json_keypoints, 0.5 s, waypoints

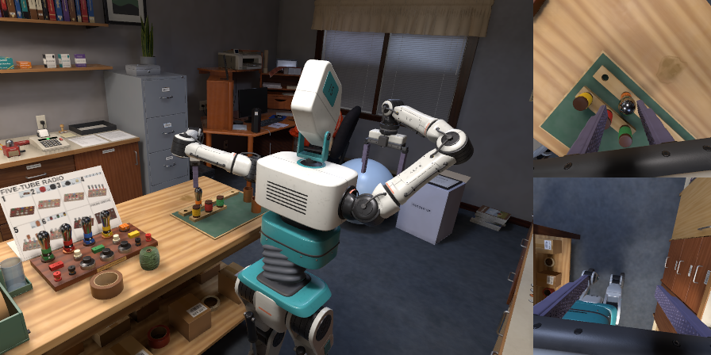R 343 -150 405, 0 0 -100, 0 -100 0, 128. L 133 711 162, 0 0 -100, 62 78 0, 57. Base. Camera -938 -619 884, 72 58 -37, 64 -76 5
{"right": {"points": [342.9, -150.4, 525.3, 342.6, -76.3, 405.4, 342.6, -224.3, 405.3]}, "left": {"points": [132.9, 711.7, 282.3, 156.9, 741.4, 162.2, 109.0, 681.3, 162.4]}, "base": [0.0, 0.0, 0.000]}

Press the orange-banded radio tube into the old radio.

{"right": {"points": [340.3, -150.3, 526.1, 340.4, -76.3, 406.1, 340.4, -224.3, 406.0]}, "left": {"points": [130.7, 711.8, 282.7, 155.0, 741.5, 162.7, 107.2, 681.5, 162.7]}, "base": [14.4, 0.0, -0.002]}
